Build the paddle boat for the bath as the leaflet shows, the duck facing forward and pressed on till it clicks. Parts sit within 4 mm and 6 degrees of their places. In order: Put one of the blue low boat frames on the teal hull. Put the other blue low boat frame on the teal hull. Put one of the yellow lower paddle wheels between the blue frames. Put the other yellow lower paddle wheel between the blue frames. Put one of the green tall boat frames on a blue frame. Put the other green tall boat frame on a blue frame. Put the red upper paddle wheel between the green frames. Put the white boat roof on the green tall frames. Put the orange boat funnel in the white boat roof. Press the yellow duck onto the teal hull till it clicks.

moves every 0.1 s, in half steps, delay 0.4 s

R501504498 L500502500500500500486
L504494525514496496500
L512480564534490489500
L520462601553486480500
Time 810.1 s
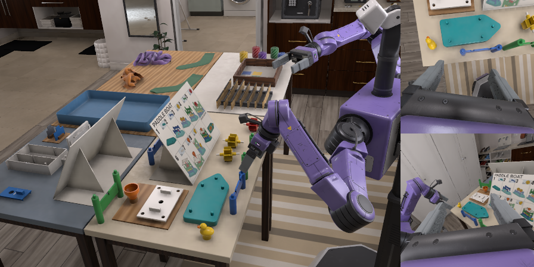C530 R564634597417520448449512585094e678629675 L526685520463591520557505582094e587686454

L528448620563484471500
L537434628568484463500
L547422631571482453500
L555408626571484444500
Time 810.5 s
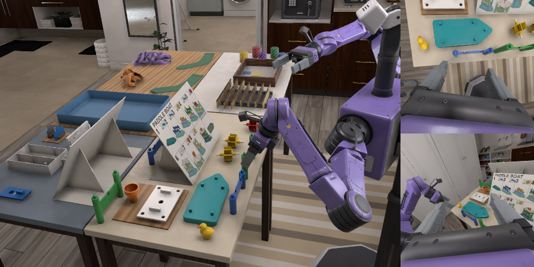C530 R565634597417520448449512585094e678629675 L528683527466589530553492584080e585685455

L560398620572484435500
L562388609568486426500
L563378599564488417500
L560370588559492409500
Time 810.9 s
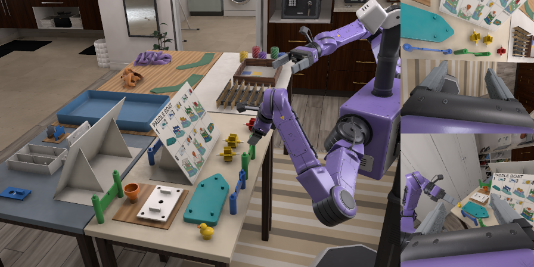C530 R564634597417520448449512585094e678629675 L535670550482576562536446576080e576682457

L557364577556496403500
L549362563550498397500
L538362550546502392500
L525368540539506388500
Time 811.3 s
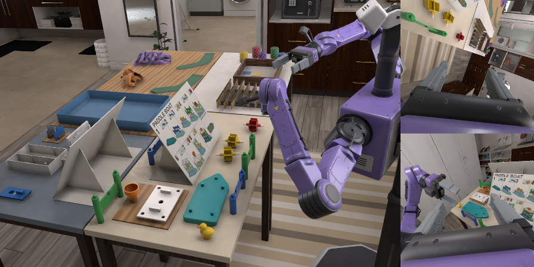C530 R565634597417520448449512585094e678629675 L546649569505548587495413549080e567679461

L512374532534508388500
L498382524530512388500
L485390519528514387500
L471402514525516388500
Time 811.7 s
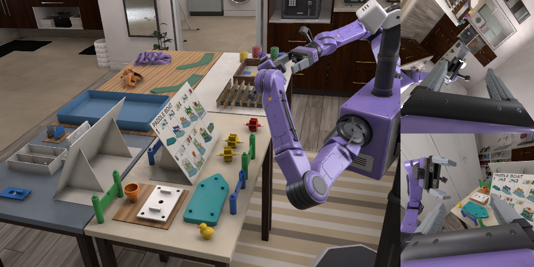C530 R565634597417520448449512585094e678629675 L555624581523511597439424524080e559675466

L459412511522518386500
L446426510522520386500
L434440511519520386500
L435462509517518402500
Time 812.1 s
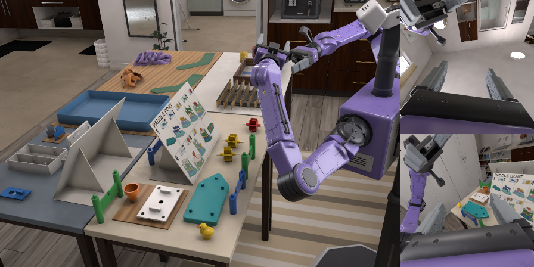C530 R565634597417520448449512585094e678629675 L554602585525476594404479521080e554671470

L448478507514514427500
L458492506510510446500
L465498505507508456500
L465500505508508458500
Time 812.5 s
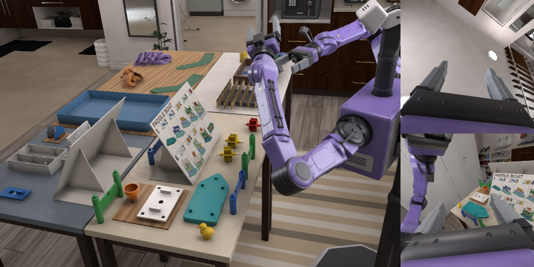C530 R565634597417520448449512585094e678629675 L544589588510452587416543533080e550668474

L457504507509508448500e496488507
Re501494498 L435514513512512426500e497482505
L414530517515514402500
L400548521516514392500
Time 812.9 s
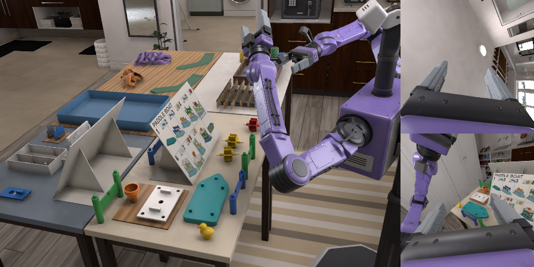C530 R565634597417520448449512585094e678629675 L537586589498446584438567542080e549667475

L397570526517512385500
L400588526519508386500
L406604522519504386500
L414620517519498386500
